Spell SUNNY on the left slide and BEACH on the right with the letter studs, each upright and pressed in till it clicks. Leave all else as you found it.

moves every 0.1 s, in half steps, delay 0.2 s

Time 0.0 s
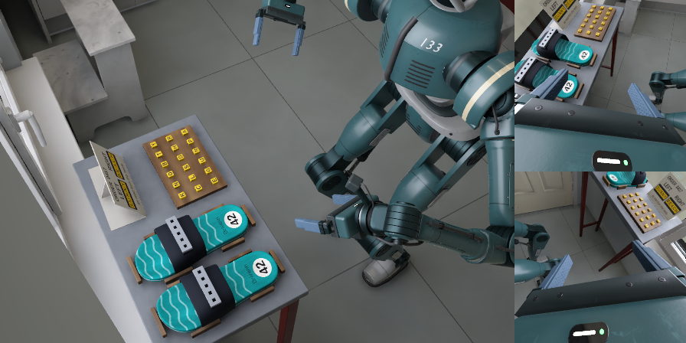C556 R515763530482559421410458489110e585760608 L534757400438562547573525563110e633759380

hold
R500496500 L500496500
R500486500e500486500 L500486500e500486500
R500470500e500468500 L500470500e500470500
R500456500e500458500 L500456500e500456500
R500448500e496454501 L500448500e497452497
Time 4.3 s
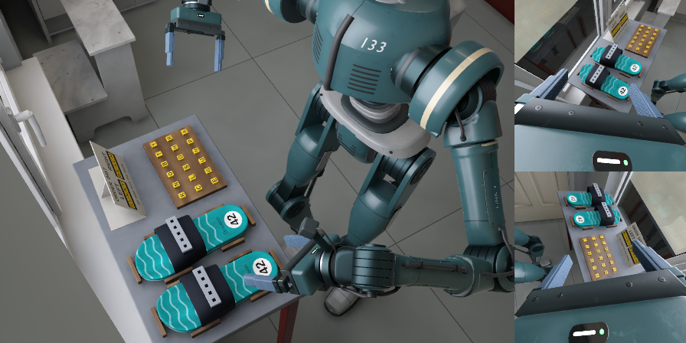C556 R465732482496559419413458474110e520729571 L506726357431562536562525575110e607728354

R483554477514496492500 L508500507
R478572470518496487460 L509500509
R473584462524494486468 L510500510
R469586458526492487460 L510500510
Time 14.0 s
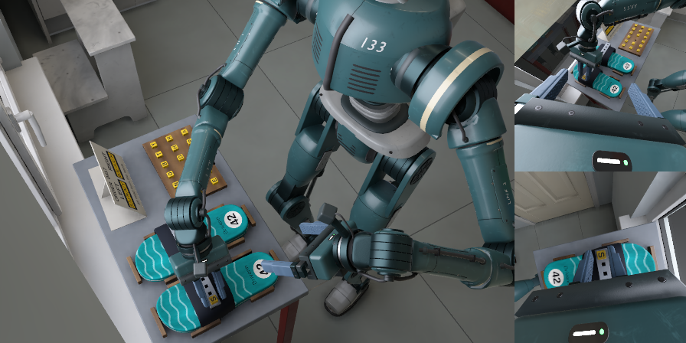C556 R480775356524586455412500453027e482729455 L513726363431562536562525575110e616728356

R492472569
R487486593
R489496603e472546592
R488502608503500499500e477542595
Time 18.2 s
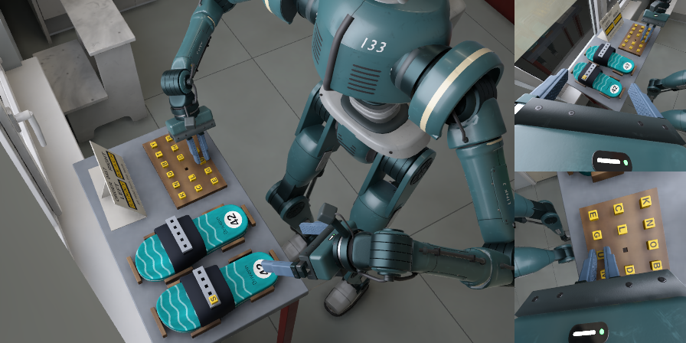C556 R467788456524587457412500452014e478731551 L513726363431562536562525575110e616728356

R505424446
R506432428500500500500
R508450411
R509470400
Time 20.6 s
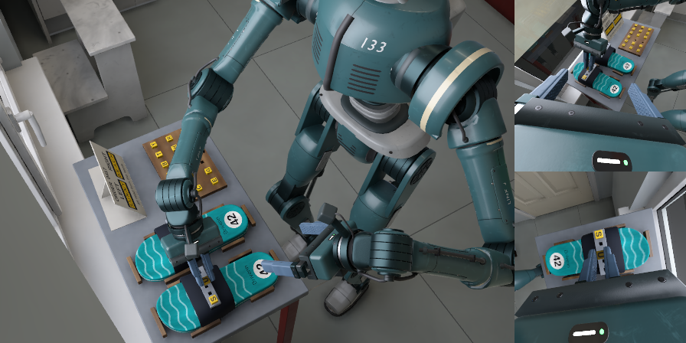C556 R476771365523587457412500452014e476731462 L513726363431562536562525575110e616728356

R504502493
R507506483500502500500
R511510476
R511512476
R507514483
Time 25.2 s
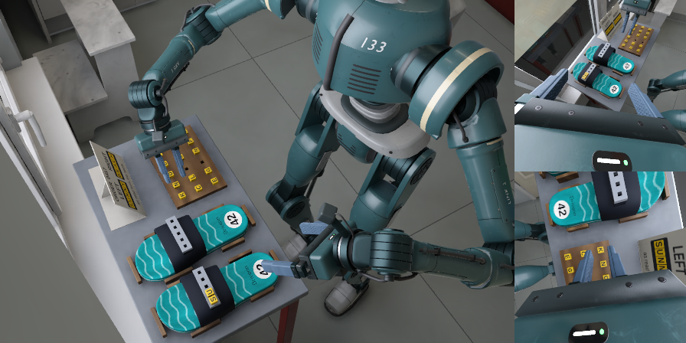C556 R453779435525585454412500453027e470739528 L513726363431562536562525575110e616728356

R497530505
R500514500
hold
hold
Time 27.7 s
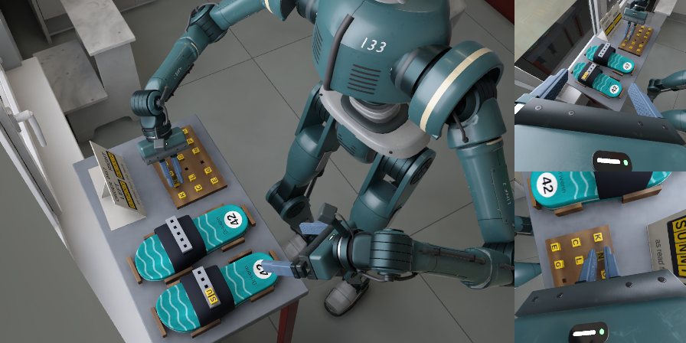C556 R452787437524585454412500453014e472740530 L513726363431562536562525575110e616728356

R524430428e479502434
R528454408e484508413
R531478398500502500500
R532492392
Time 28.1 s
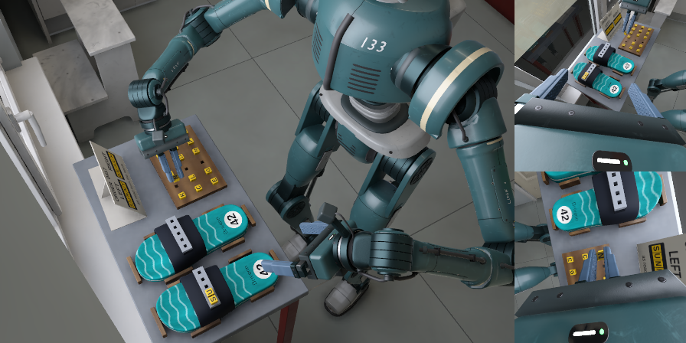C556 R456769426525585454412500452014e467739517 L513726363431562536562525575110e616728356

R533498390
R533500390
R532500392497502501500
R532500392
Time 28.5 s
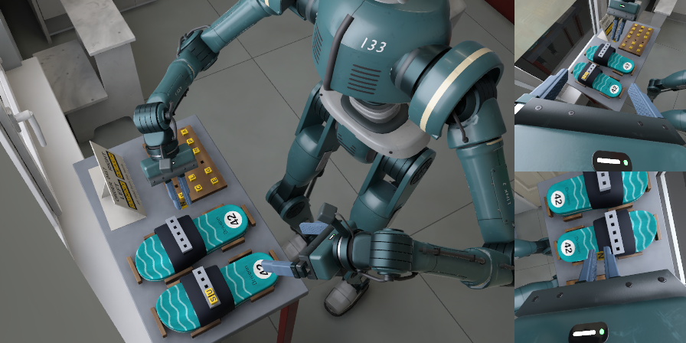C556 R463768403525586455412501453014e467740496 L513726363431562536562525575110e616728356

R534500393e527488401
R531504398
R528510413500502500500
R520516435
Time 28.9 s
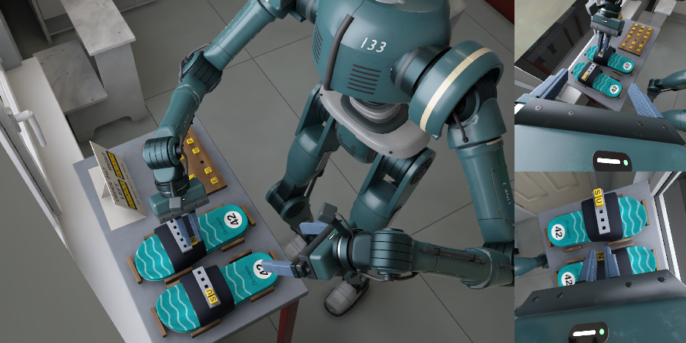C556 R470768381525585454411500454014e472737476 L513726363431562536562525575110e616728356

R512516458
R503510481
hold
hold
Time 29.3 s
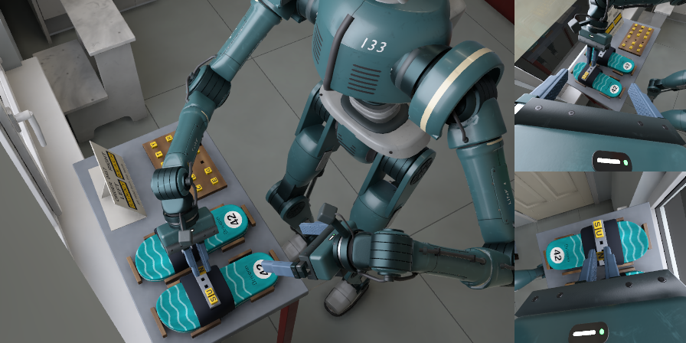C556 R474770369524585454411500454014e475734467 L513726363431562536562525575110e616728356

hold
hold
R505504491
R508506482
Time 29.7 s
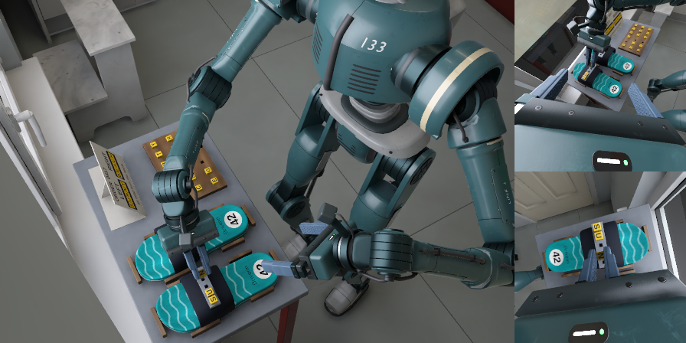C556 R474771368524585454411500454014e475734467 L513726363431562536562525575110e616728356

R511510476
R511512476
R506516485
R502516492
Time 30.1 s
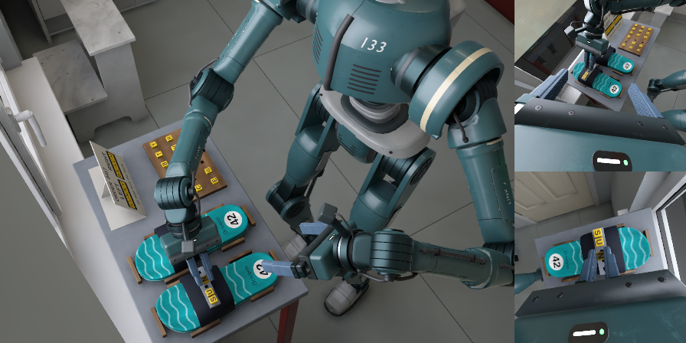C556 R476773364524585454411501454014e477733463 L513726363431562536562525575110e616728356

R499518497
R502516496
R502522496
R503528495
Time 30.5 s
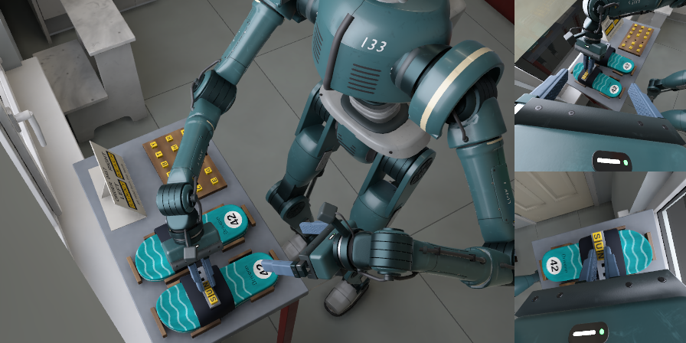C556 R476775363524585453411500454014e478733462 L514725363431562536562526575110e616728356

R503534495
R504538493
R503536495
hold
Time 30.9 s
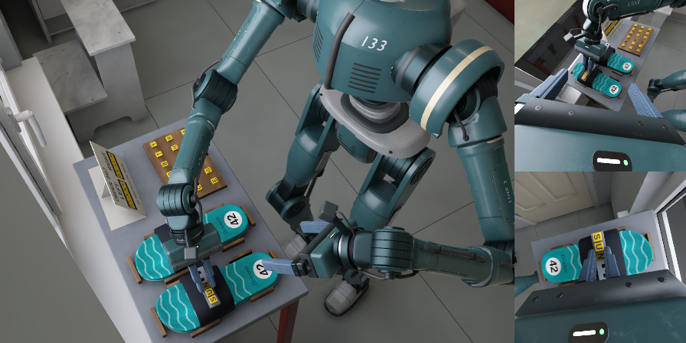C556 R476775363524585453411500454015e478732462 L514725363430562536562526575110e616728356

hold
R501524498
R500516500
R499506502
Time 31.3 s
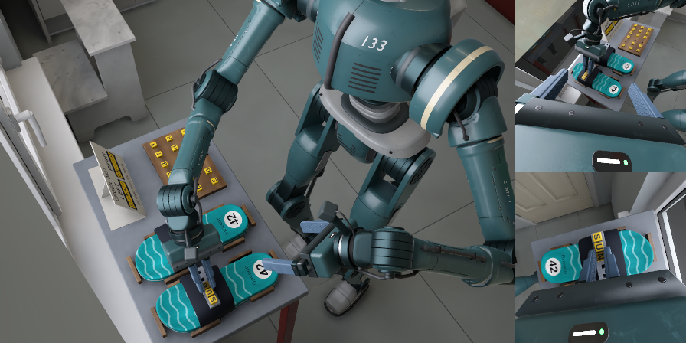C556 R476776363524585453411500454014e478733462 L514725363430562536561526575110e616728356

R499498502
R499496502
hold
hold
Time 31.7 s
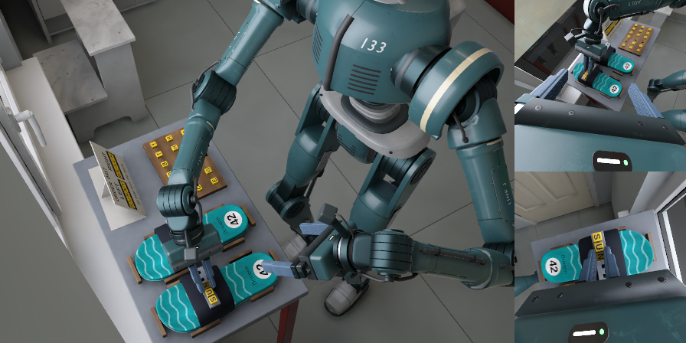C556 R476776363524585453411500454014e478733462 L513726363431562536562525575110e616728356

R499496502502500501513
hold
hold
R501500503
R501490503
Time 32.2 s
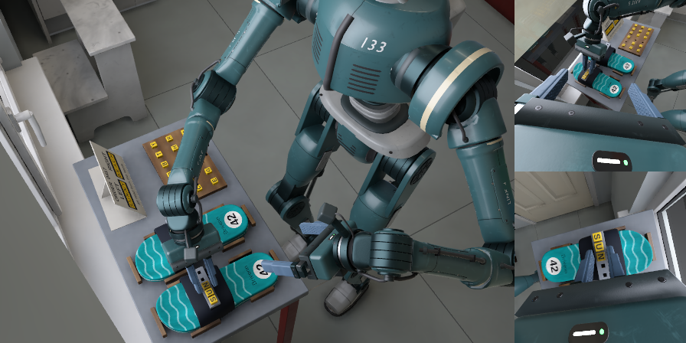C556 R476775363524585454411500454027e478733462 L513725363431562536562525575110e616728356

R500470504
R497458521e489506519
R493464553
R489480581
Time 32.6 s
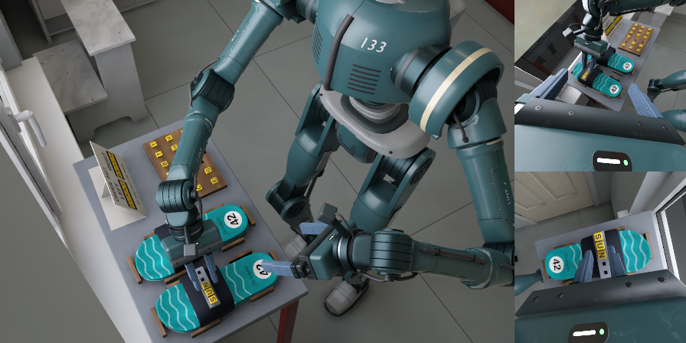C556 R476770365524585454411500454027e476732464 L513726363431562536562525575110e616728356

R487492598
R488500605502498501500
R487502607
R487502607e488520596
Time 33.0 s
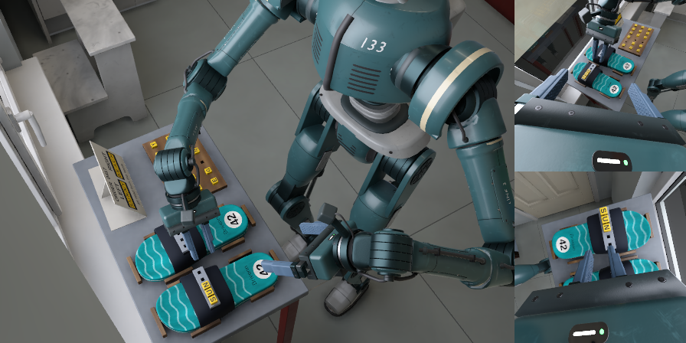C556 R474767381523585454411500455027e472737476 L513726363431562536562525575110e616728356

R487502607503498499500e492516596
R487502607
R487502607504498500500
R487502607
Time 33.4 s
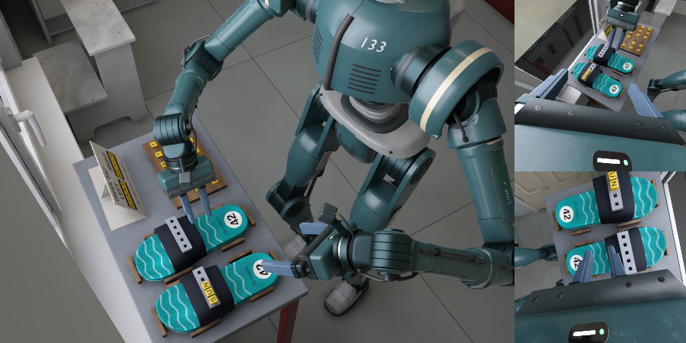C556 R470767406523586455411499453027e469742502 L513726363431562536562525575110e616728356

R488502605
R488504605
R487508607503498499500e513476605
R488512605
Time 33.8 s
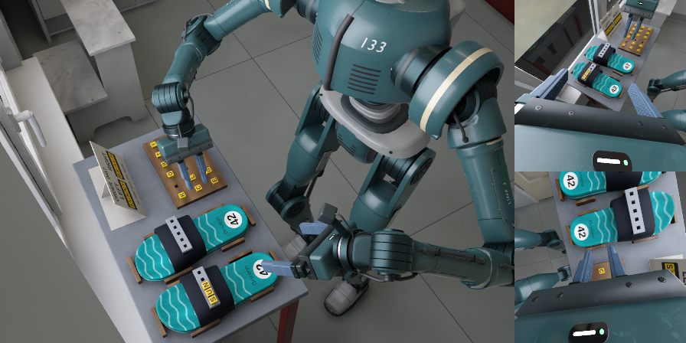C556 R468767428523587456412500453027e468739524 L513726363431562536562525575110e616728356

R488516605504498502500
R486526600
R487540593
R490554579
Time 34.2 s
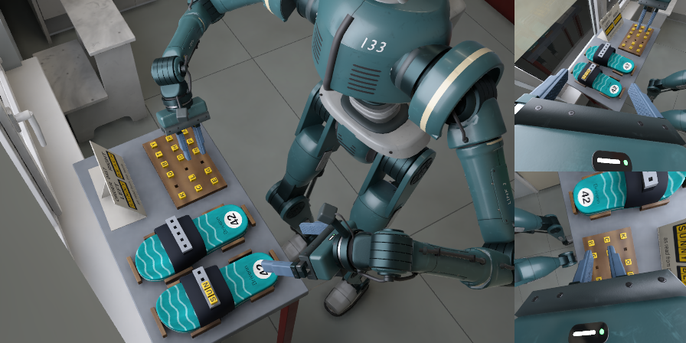C556 R465770450522588458412499452027e472730545 L513725363431562536562525575110e616728356

R492562560
R494560540e522498522
R497548521
R499530506
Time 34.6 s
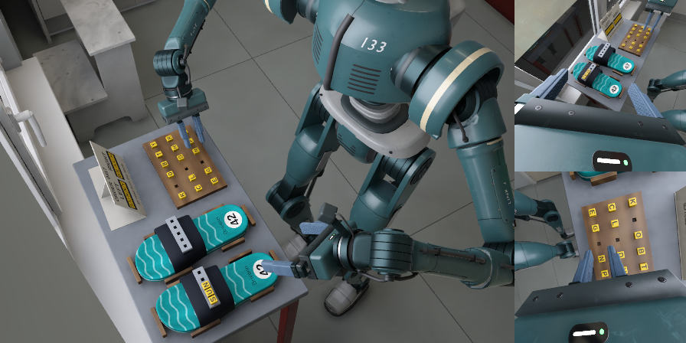C556 R463782463522588458412499452027e477724556 L513726363431562536562525575110e616728356

R500514500
hold
hold
R502510501501498498500
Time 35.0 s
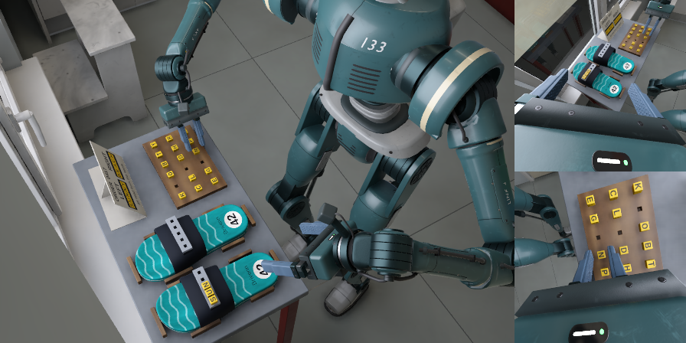C556 R463786464522588458412499452027e479726556 L513726363431562536562525575110e616728356

R502520501
R500524500501500498500
R500520500
R500512500
hold
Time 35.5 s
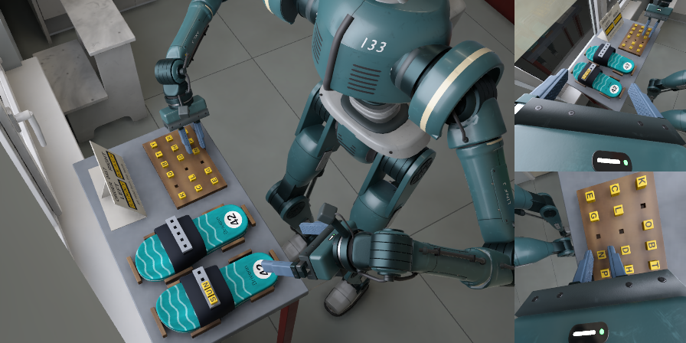C556 R463790464523588458412501452027e479728555 L513726363431562536562525575110e616728356

hold
R500500500500500500473
hold
hold
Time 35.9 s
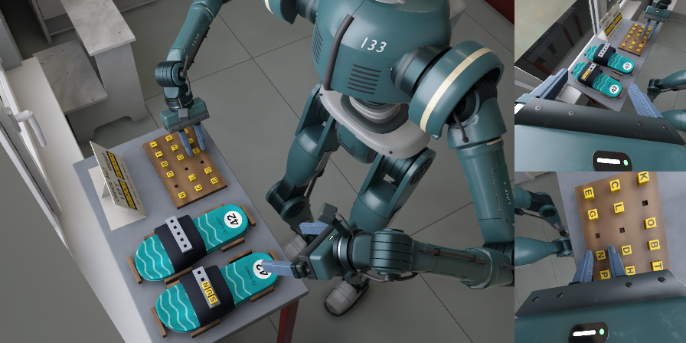C556 R463791464523588458412501452027e479728555 L513726363431562536562525575110e616728356

hold
hold
hold
R500482500
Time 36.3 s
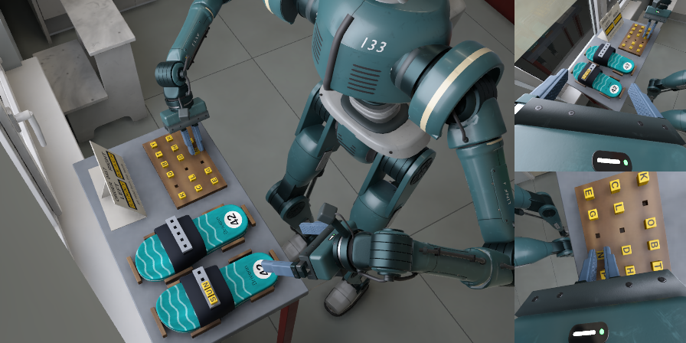C556 R463791464523588458412501452014e479728555 L513726363431562536562525575110e616728356

R499462497
R501442482
R503432461
R506430439
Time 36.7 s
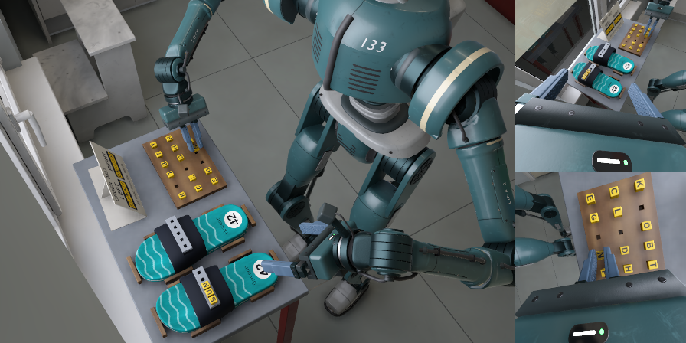C556 R463786464523588458412500452014e478726555 L513726363431562536562525575110e616728356

R506436423
R507450408500502500500
R509466400
R510480396
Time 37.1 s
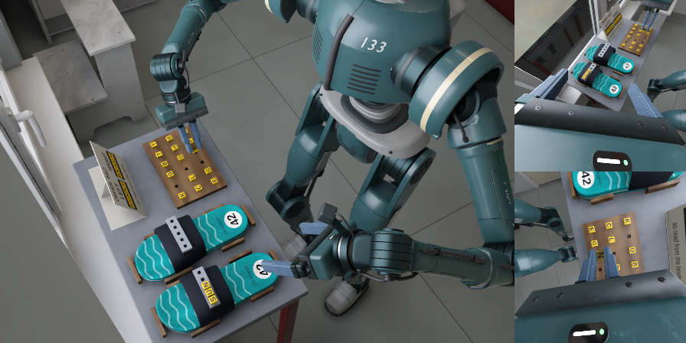C556 R464771448523588459412501452014e472732542 L513726363431562536562525575110e616728356

R510488396
R509494393499502502500
R511498394
R510500391e503516392
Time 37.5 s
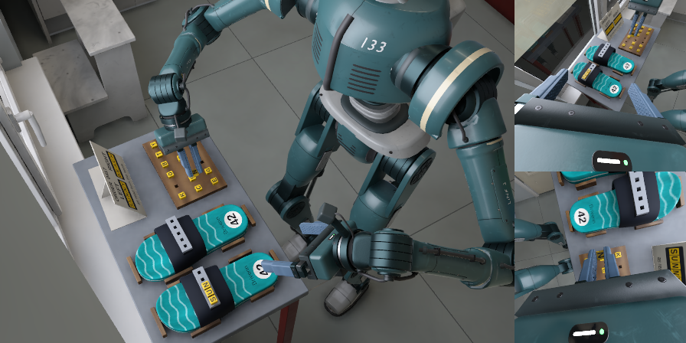C556 R466768426523588459412501453014e468739520 L513726363431562536562525575110e616728356

R509500393500502500500e506510394
R511500394
R510500396499502502500
R509500393
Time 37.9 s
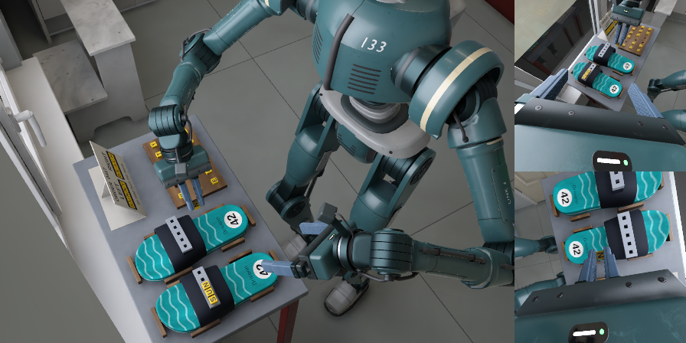C556 R469768403523588459412502453014e468741497 L513726363431562536562525575110e616728356

R508502395
R508506404
R507512417
R504514438
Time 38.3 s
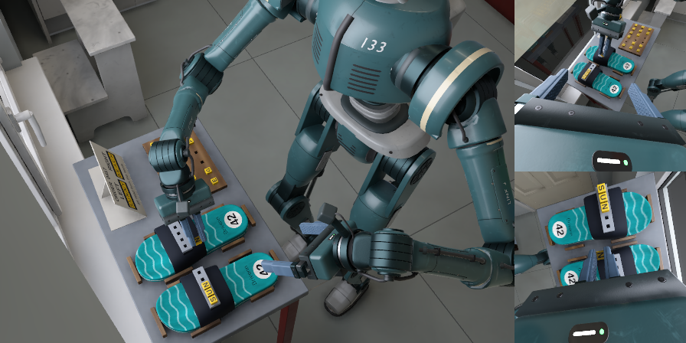C556 R471769382523588459411501454014e471736477 L513726363431562536562525575110e616728356

R502516463
R500510484
hold
R500500500
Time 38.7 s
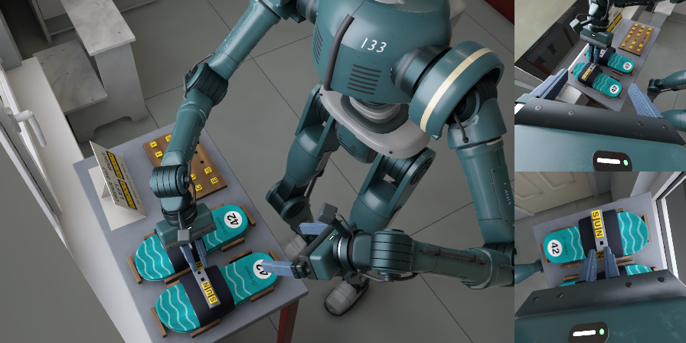C556 R472772373522588458411501454014e473734469 L513726363431562536562525575110e616728356

hold
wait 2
R502502492
R505504482
R508506477
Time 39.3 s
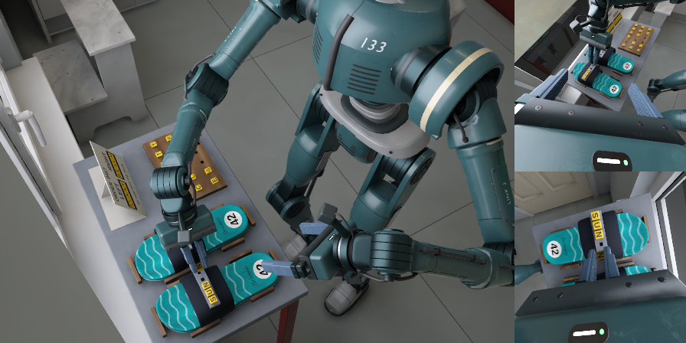C556 R472772372522588458411501454014e473734469 L513726363431562536562525575110e616728356

R510510478
R506514485
R502516492
R499516497
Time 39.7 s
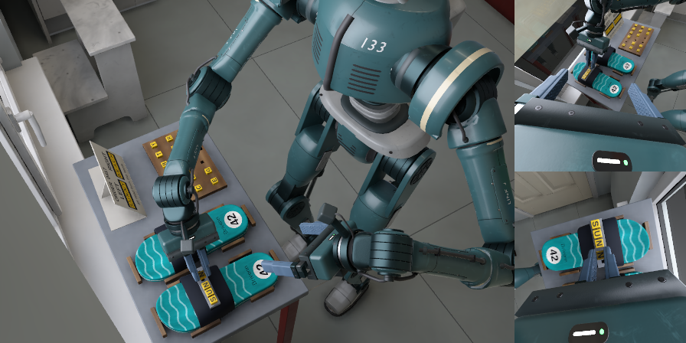C556 R474774368522588458411501454014e476732464 L513726363431562536562525575110e616728356

R501520498
R502520496
R503522495
R503528495
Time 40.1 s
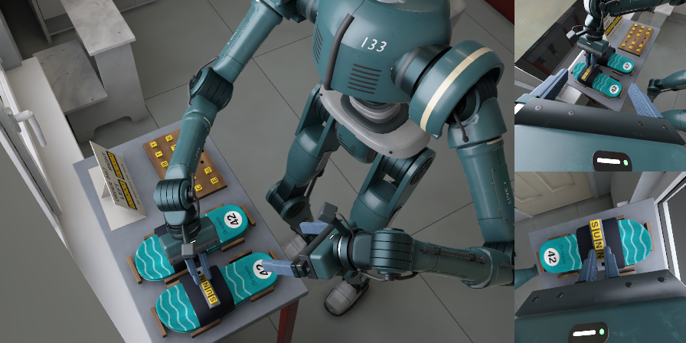C556 R474775368522588458411501454014e476732464 L514725363431562536562526575110e616728356

R504534493
hold
R503534495
R503532495
